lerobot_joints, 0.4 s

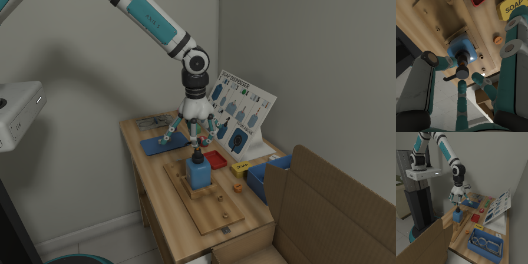R joints 4 41 95 1 44 73, 632 -32 211, 0 1 -100, 23 -97 -1, 39, tips 0 -28 146, 103 -34 138, 16 22 146, -16 22 146, -100 -33 139. Torso joints 815. Camera 473 -716 633, 20 85 -49, 97 -24 -2
{"j1.pos": 3.5, "j2.pos": 40.6, "j3.pos": 94.9, "j4.pos": 0.7, "j5.pos": 44.2, "j6.pos": 72.6, "grip.pos": 24, "thumb_x.pos": 0.0, "thumb_y.pos": -27.7, "thumb_z.pos": 145.7, "index_x.pos": 102.8, "index_y.pos": -33.6, "index_z.pos": 137.9, "middle_x.pos": 16.0, "middle_y.pos": 22.0, "middle_z.pos": 145.7, "ring_x.pos": -15.7, "ring_y.pos": 22.0, "ring_z.pos": 145.6, "little_x.pos": -100.2, "little_y.pos": -32.8, "little_z.pos": 139.5, "t1.pos": 814.8}

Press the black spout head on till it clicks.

{"j1.pos": 3.5, "j2.pos": 39.5, "j3.pos": 95.0, "j4.pos": 0.7, "j5.pos": 45.2, "j6.pos": 72.6, "grip.pos": 27, "thumb_x.pos": 0.0, "thumb_y.pos": -29.6, "thumb_z.pos": 145.7, "index_x.pos": 113.1, "index_y.pos": -37.0, "index_z.pos": 129.8, "middle_x.pos": 17.6, "middle_y.pos": 23.7, "middle_z.pos": 145.8, "ring_x.pos": -17.0, "ring_y.pos": 23.6, "ring_z.pos": 146.1, "little_x.pos": -112.7, "little_y.pos": -36.3, "little_z.pos": 129.9, "t1.pos": 814.9}
